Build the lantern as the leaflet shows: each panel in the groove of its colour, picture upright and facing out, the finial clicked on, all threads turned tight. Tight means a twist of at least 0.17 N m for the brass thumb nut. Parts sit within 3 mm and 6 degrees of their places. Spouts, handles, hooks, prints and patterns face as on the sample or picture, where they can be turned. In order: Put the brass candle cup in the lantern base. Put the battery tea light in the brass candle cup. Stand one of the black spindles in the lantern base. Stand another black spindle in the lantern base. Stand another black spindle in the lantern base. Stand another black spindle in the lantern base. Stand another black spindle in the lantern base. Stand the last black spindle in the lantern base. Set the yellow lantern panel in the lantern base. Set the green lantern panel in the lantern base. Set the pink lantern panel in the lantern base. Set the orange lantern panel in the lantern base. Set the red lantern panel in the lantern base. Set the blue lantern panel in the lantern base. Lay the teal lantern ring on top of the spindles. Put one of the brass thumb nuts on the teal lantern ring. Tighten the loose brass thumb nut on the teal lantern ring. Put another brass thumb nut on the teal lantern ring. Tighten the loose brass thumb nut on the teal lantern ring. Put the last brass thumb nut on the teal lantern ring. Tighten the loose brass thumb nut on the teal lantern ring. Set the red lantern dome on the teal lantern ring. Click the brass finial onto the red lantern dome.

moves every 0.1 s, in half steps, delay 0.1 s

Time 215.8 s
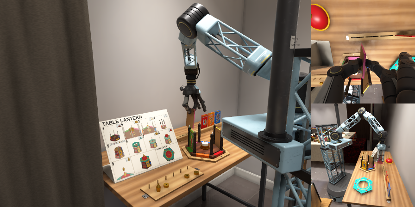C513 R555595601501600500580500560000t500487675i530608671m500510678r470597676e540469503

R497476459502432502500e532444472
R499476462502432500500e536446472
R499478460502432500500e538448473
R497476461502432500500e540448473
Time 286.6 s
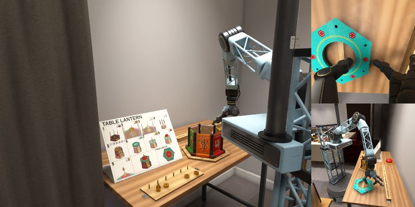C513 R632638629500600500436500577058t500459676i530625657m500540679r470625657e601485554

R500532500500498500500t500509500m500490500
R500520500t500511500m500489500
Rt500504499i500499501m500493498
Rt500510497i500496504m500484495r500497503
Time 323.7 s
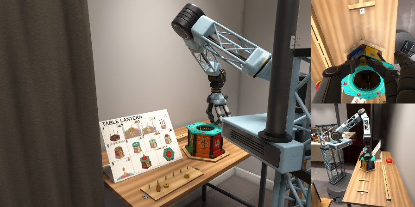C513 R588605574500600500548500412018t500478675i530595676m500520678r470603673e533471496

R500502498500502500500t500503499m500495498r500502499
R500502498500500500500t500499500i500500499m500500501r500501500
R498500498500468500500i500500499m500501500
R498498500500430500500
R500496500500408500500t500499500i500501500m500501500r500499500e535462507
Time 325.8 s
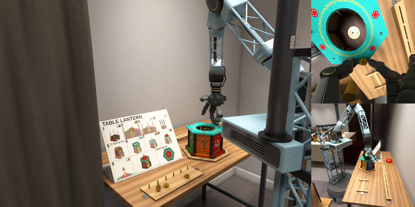C513 R588605574501600500476500597030t500472676i530624657m500526678r470622659e573443505

R500500498500390500500e555484515
R500498500500388500500
R500500500500388500500
R502500500500388500500e555492515
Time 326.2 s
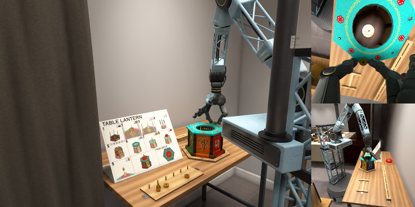C513 R588605574500600501415500553030t500472676i530625657m500526678r470622659e583440508

R502500500498388500500
R500498500500386500500
R500500500500384500500
R502500500500382500500e553496515
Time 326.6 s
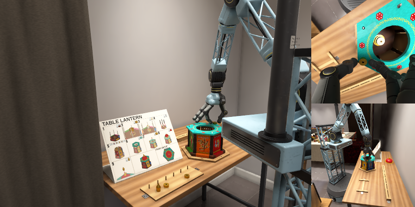C513 R588605574500600500403500477030t500472676i530625657m500526678r470622659e594438511

R500500500500382500500
R498500500500382500500t500502500m500498500r500503497
R502502500500382500500t500505500m500495500e551502515
R502502500498388500500t500509500m500492500
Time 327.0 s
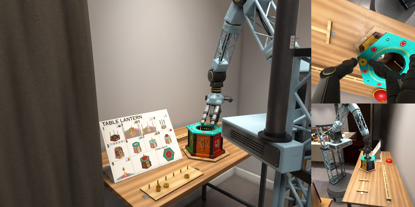C513 R588605574500600501451500413030t500472676i530625657m500526678r470622659e605438514

R500502500498424500500t500505500m500495500r500503497
Rt500505500m500495500e527502510
R500502500500522502500t500502499i500499501m500496498r500503497
R500502500500558502500t500505498i500495504m500491497r500501499
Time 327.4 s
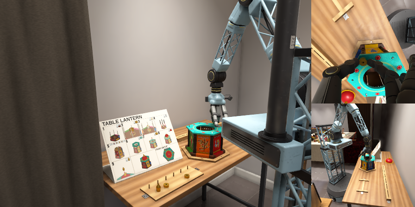C513 R588605574500600500504500400021t500477676i530625657m500521679r470621660e612438516

R498502498500580500500t500507497i500493506m500487495r500496503
R498500500500596500500i500492506r500493505
R498500500500610500500t500508498i500492506r500493506
R500500500500618500500t500508497i500492506r500496503
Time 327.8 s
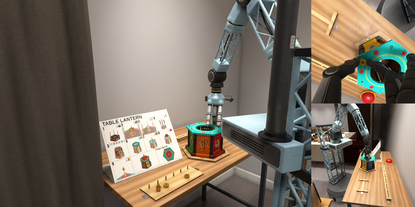C513 R588605574499600500456500410018t500478676i530619662m500519678r470614666e608438515

R500500500500620500500i500492505r500498501
R500500500500620500500i500492505e442504484
R500500500500618500500i500492505r500497502
R500500500500616500500i500492505r500495503
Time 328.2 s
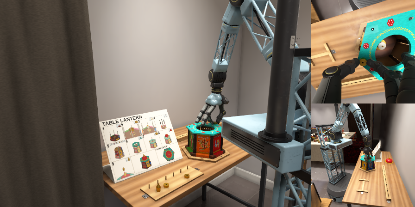C513 R588605574499600500404499472018t500478675i530609668m500520678r470609670e598438512

R500500500500614500500i500492504r500495503
R500500500498614500500i500492504r500497502e440512484
R500500500498614500500t500507498i500492504r500497501
R500500500500612500500
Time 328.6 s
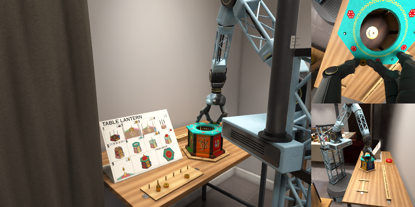C513 R588605574500600500413499550018t500478675i530600673m500520678r470604672e587440509

R502500500500612498500
R502500500500612498500r500496502
R500500500500610500500r500494503e437520486
R502500498500608500500
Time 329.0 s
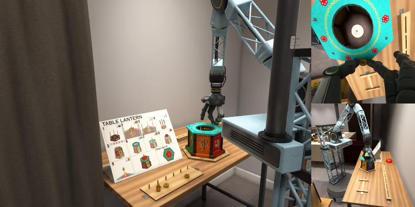C513 R588605574500600500474500597018t500478676i530594676m500520678r470602673e576443506

R500500498500608500500
R500502498500608500500
R500500498500606500500r500498501e443530487
R502500498498604500500
